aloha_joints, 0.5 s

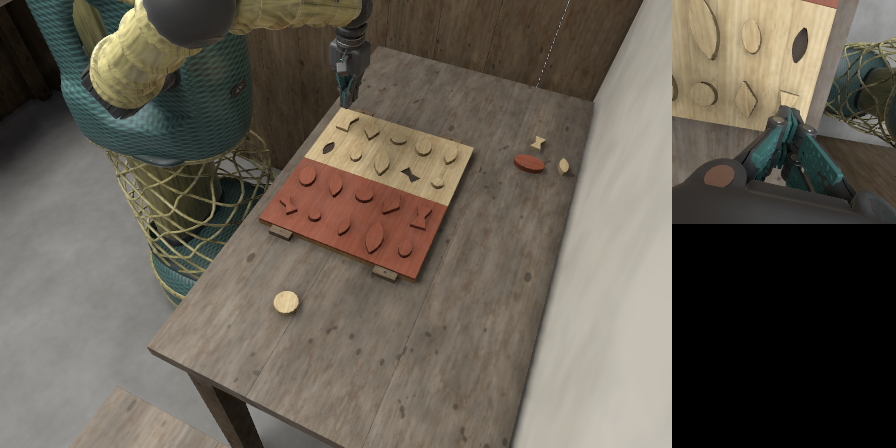R joints 133 18 66 126 -59 -63 6, 469 82 99, 0 0 -100, -100 7 0, 0. Torso joints 476. Base. Camera 901 -817 852, -29 55 -78, 89 46 0
[2.316, 0.319, 1.160, 2.205, -1.026, -1.094, 0.100, 0.00, 0.476, 0.000, 0.000, 0.000]

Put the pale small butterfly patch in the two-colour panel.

[2.317, 0.318, 1.161, 2.205, -1.026, -1.093, 0.101, 0.00, 0.475, 0.000, 0.000, 0.158]
